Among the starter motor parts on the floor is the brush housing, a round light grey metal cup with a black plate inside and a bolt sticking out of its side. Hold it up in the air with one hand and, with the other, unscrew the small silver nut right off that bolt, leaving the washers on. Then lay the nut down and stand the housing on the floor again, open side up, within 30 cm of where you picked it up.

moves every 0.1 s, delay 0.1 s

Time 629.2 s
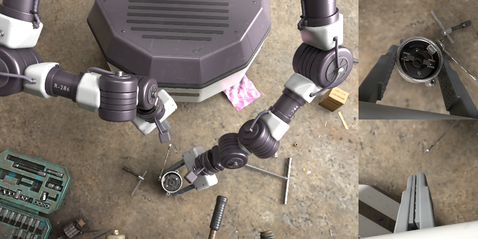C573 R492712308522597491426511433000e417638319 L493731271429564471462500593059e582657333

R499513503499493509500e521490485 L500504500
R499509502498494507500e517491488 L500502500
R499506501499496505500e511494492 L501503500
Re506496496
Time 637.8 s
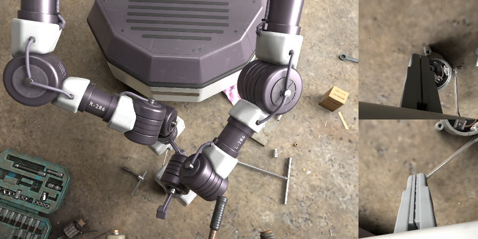C573 R495731299510599491434500425000e433635312 L496732264492599489425501566000e545641310

hold
hold
hold
R498517501
R498518501
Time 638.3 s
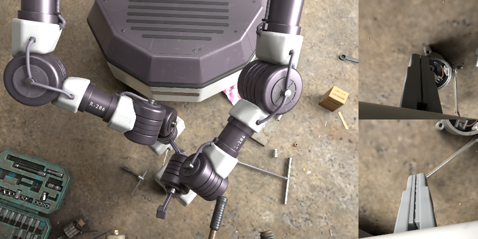C573 R495731299511599491434500425000e433635313 L496732264492599488425501566000e546641310

R498519501
R498519501 L504522506
R497518501
R497516501
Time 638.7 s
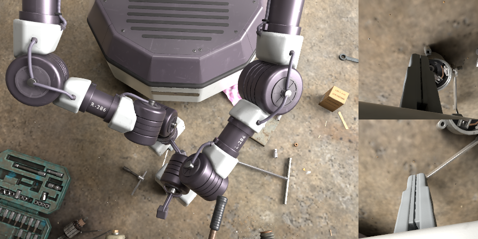C573 R495733299511599491434500425000e433636313 L496732264492599488425501566000e546641310

L504523506501499500500
hold
hold
R498504501 L504517506
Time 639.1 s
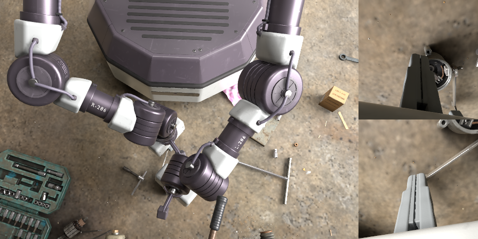C573 R495735299511599491434500425000e433637314 L496732264492599489424501565000e546641310

R497498501 L504511506
R498490501 L504503506
R499482500 L503494506
R500475500 L502484504
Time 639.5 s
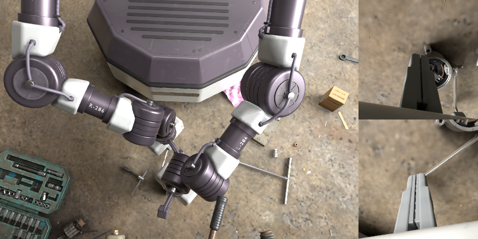C573 R494732299511599491434500425000e432636313 L497732265492599489424501565000e547642310

R500476500 L500477500
R500485500 L500484500
hold
L500499500
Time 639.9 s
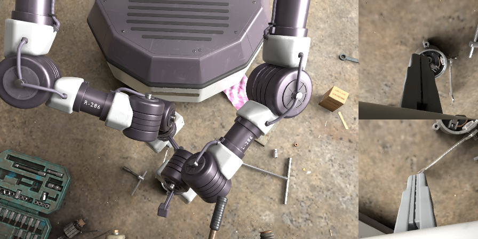C573 R494724299511599491434500425000e431632311 L497725266492599489424501565000e550641309

hold
L500500500
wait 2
R501501500 L500502501
hold
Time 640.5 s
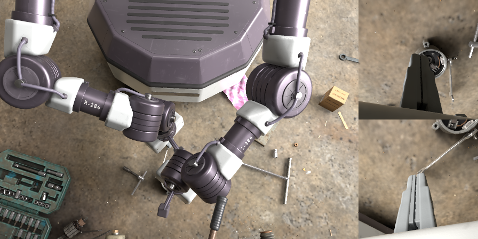C573 R494724299511599491434500425000e431632311 L497725266492599489424501565000e550640309

R500501500
hold
hold
R499496497500503496526 L500500501499501501540
R499492494500506492500 L500500501498502503540
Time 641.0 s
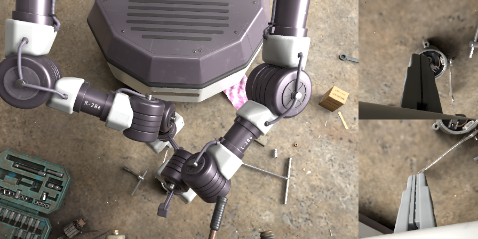C573 R494725299511599491434500425000e431632311 L497726266492599489424501565000e550640309

R498488491501508489500 L501500502497503504540
R498486489501509487500 L501500503496504505540
R494483483501512484500 L504502505496505506540
R498483485502512483500 L501500503495505507540
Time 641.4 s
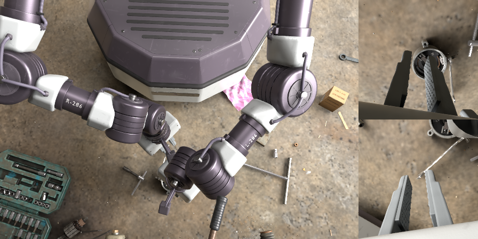C573 R494720296523597490428510431026e421631313 L497726266487598486426500567026e555642311

R498482486502512484500 L501500502495505507535
R498482487501511484500 L501501503495505507500
R497483488501511484500 L501500503495505507500
R497484491501511484500 L501500503495505507500
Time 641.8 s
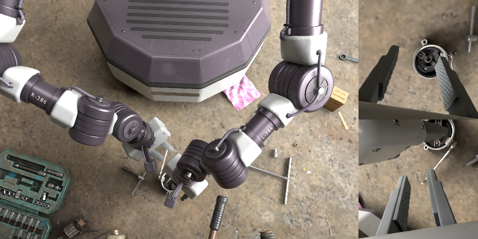C573 R493713290542590486422528444026e407631320 L498726267477595481431498572062e564646314

R497485493501511484500 L501499502495505507500
R498486495501511484500 L501499504495505508500
R498486497501511485500 L501499503495505507500
R498486498501511485500 L502500503495505507500
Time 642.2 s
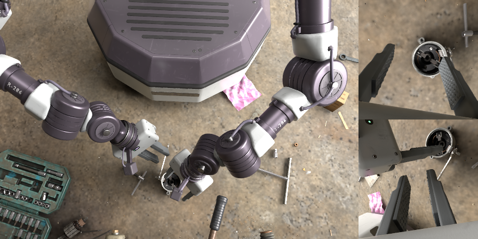C573 R491707287559578480423547457026e397633329 L498726269466591476437497577070e573648319

R498487499501511484500 L501499503495505507500
R498487499500511484500 L501499504495505507500
R497487500500512484500 L501499504495505507500
R497487502501511485500 L501499504495505507500
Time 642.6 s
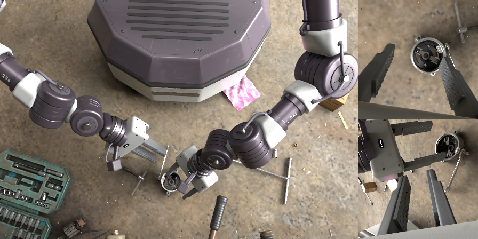C573 R490701286571565471429564470026e390636339 L499726270456586473443496582070e581650323

R497489503501511485500 L501499504495505507500
R498489505501511484500 L502498503495505507500
R498490507501511484500 L501499504496505507500
R497490508501511484500 L502498503495505507500
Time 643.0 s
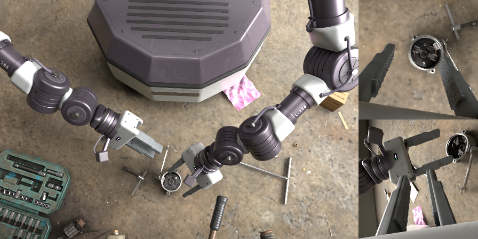C573 R489697287577549460441579482026e386640350 L499725272446579471449497586070e586651328

R497491510500512484500 L501499503495505507500
R498492512500511485500 L501499503496505506500
R497492513501511485500 L501499503497504505500
R497492512501511485500 L501498503497503505500
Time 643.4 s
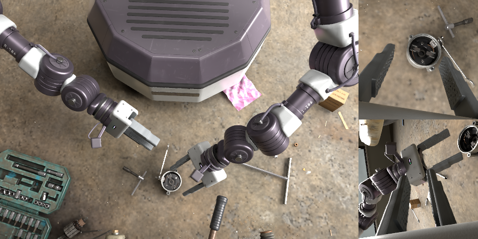C573 R488693291579532448458590491026e384645362 L500725273437572471456498590070e590652331

R496493512501510486500 L502499503497503504500
R497494510500509488500e504509518 L502499502497502504500
R498495508500507491500e504507513 L501499501498502503500
R499497506500505493500 L500499501498502503500
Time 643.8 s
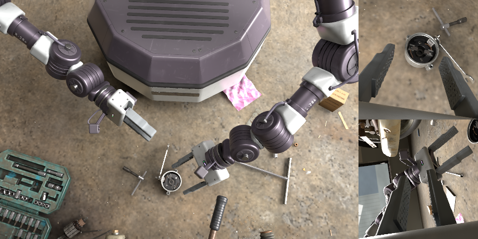C573 R486690296576518437475597498026e385649372 L500725274432567470460500592070e592652334

R499498503500503496500
hold
hold
hold
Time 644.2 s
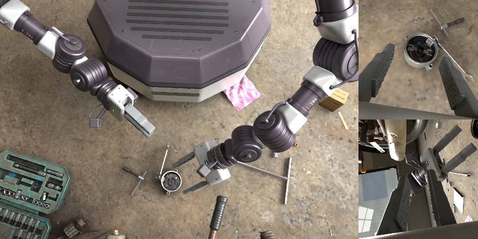C573 R486690297573513433482598499026e386651375 L500725274429564470462500592070e593652334

hold
hold
R501498500 L500498500
hold
L500498500
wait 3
L494507500500499500500
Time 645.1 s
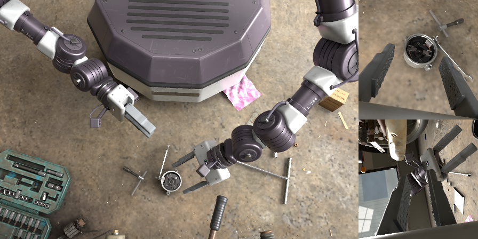C573 R486689297574513434481598499026e386651375 L500724274429564471462500592070e593652334

L488515499500498500500
L486519499
L489518497
L493515498
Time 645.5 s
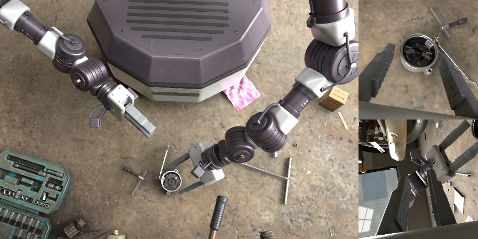C573 R486689297574513434481598499026e386651375 L496729274430564470460500592070e588655334

L496511499
L498505499
hold
hold
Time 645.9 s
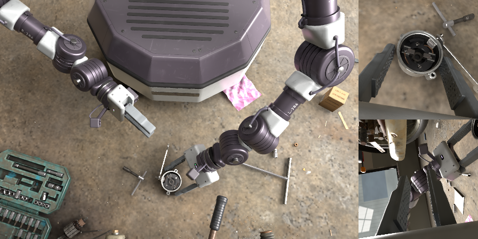C573 R486689297574513434481598499026e386651375 L494734273430564469460500592070e583657334

hold
L500499500500499500460
L500500500500499500460
L500500500500500500460
L500499500500500500460
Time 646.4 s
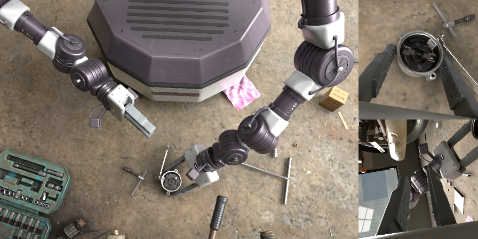C573 R486689297574513434481598499026e386651375 L494734273430564469459500591065e583657334

L500499500500500500460
L500499500500500500490
L500499500500500500490
L500499500500500500490
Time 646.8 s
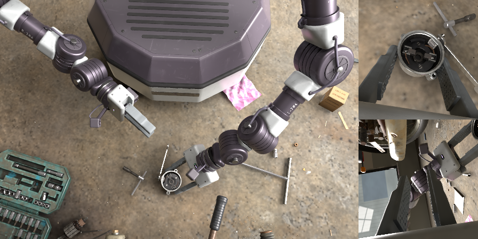C573 R486689297574513434481598499026e386651375 L494734273430565469459500591059e583657334

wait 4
L500492500
L500484500e507498502
L500476499
L500473500500501501500
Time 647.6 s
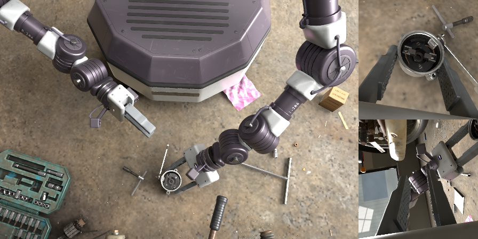C573 R486689297574513434482598499026e386651375 L494732273430565469459500591059e584656334

L501468498500501503500
L502464497501501505500
L502462497502501506500
L503461497502502506500
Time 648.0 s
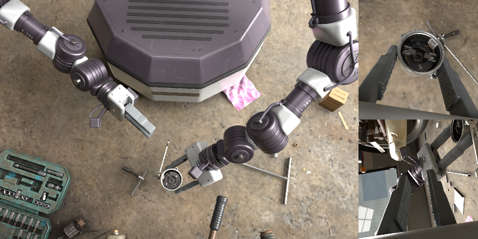C573 R486689297574513434482598499026e386651375 L495719272428563470460498592059e590653333

L503463496502502506500
L502465496502502506500
L502470497501501505500
L502474498501501504500
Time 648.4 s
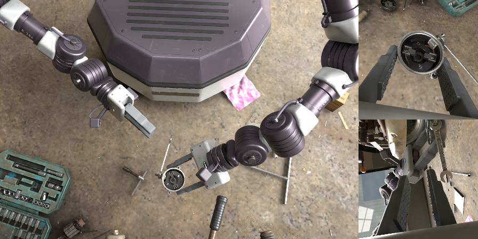C573 R486689297574513434482598499026e386651375 L496704271423558474463492592059e596648331

L501480498501501503500
L500484498501501503500
L500490499
L501496500
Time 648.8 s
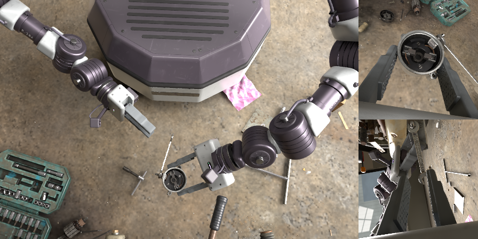C573 R486689297574513434481598499026e386651375 L496696270420554475464489593059e598645329

hold
hold
hold
R509501492
R518502484
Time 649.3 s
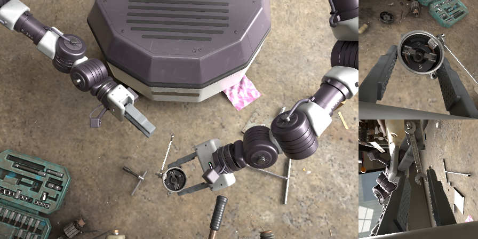C573 R486689297574513434481598499026e386651375 L496695270419554476464489593059e598644329

R522502481500500499500
R520502482
R517502484
R513502488
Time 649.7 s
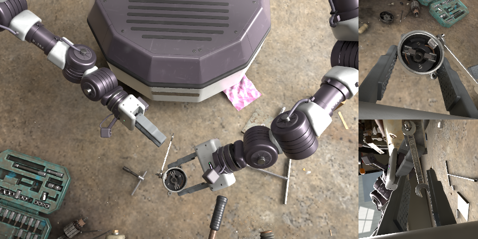C573 R494690290574512434483598499026e393656370 L496695270419554476464489593059e598644329

R508501494
hold
R500499500
hold
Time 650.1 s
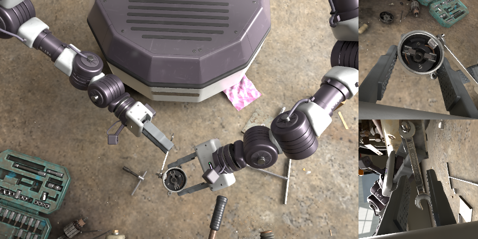C573 R498691287574513434482598499026e397658367 L496695270419554476464489593059e598644329

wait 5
R499499501500500500474
hold
R500499500
hold
